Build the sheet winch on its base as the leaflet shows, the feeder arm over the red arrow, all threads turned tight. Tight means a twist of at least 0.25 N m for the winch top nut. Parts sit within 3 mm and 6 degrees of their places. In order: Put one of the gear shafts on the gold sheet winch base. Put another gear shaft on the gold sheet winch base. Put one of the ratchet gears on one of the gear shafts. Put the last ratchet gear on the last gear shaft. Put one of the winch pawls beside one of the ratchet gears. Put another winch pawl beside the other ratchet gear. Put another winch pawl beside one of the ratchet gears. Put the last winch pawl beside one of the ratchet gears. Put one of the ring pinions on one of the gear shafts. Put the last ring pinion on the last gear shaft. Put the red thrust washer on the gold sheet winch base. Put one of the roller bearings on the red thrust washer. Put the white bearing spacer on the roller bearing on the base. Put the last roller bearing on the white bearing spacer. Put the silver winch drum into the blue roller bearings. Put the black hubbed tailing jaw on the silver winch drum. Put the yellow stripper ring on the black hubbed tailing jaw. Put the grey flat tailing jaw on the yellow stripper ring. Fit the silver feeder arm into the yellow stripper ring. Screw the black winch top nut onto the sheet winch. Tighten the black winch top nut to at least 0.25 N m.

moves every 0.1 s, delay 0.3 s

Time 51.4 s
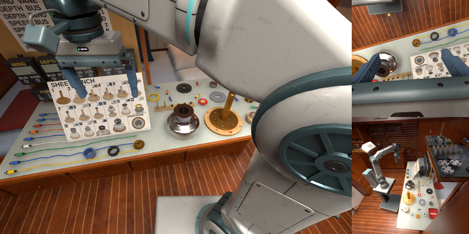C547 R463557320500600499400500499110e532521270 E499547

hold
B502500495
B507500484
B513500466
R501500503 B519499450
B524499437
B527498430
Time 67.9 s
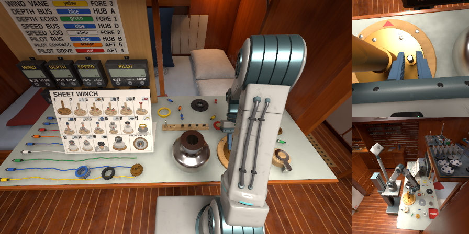C547 R565647338501581441400500498020e543535315 E499547

R469486540500505500500
R461492533500505500500
R454497526500505500500
R450501518500504501500
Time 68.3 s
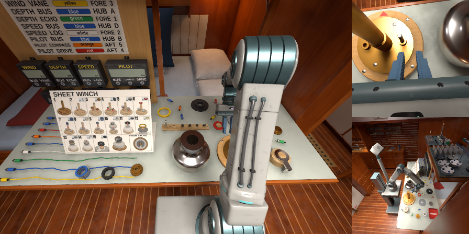C547 R559637353499581441400500502020e541537318 E499547

R448503515500504501500
R448504513500505500500
R447504513500505500500
R447504513500505501500
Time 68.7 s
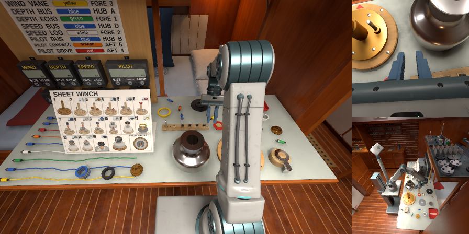C547 R541635365495581441400500509020e536541324 E499547

R448504513500505501500
R448504513500505500500
R448504513500504500500
R450504512500504501500
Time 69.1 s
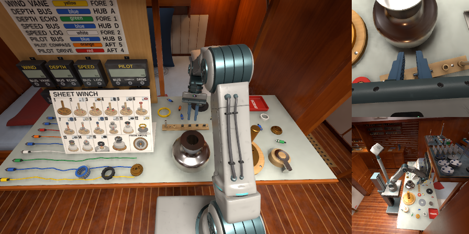C547 R519636370491581442401500515020e528545328 E499547

R456506511500504501500
R469512508501503500500
R483517505501502500500
R494513502
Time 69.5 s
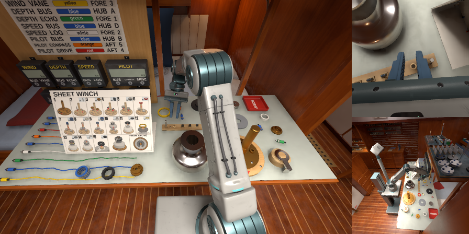C547 R497638376488581442402500521020e521551332 E499547

hold
hold
hold
R501510500500500500510
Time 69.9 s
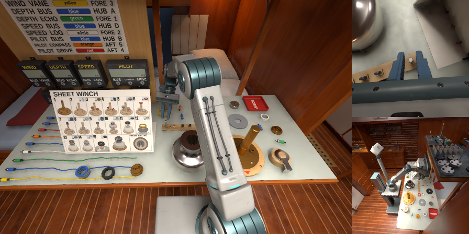C547 R488644378486581443403500524020e516555335 E499547

R501519500
R500523500
R500519500
R500512500
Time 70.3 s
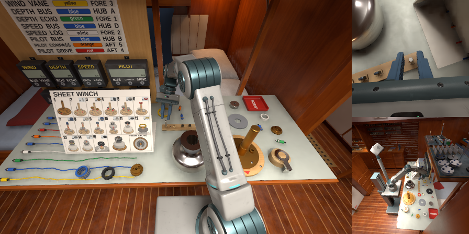C547 R488645378486581443403500524030e516556336 E499547

hold
hold
hold
R500500499500500500470
